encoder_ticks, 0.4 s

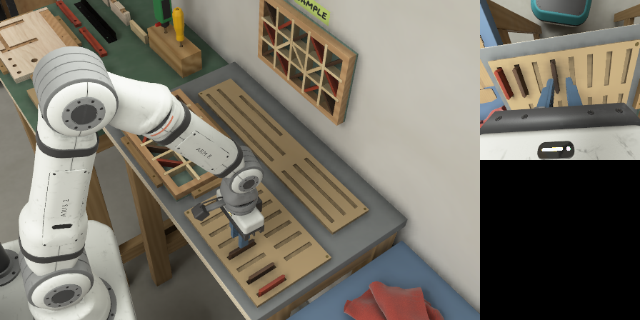R joints -4 12 133 0 36 -8, 423 28 41, 0 0 -100, -22 98 0, 20. Torso joints 480. Camera 196 -602 1049, 23 62 -75, 94 -34 0
1998,2183,3557,2051,2455,1954,20,480

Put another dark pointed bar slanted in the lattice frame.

2012,2194,3558,2044,2442,1912,20,480
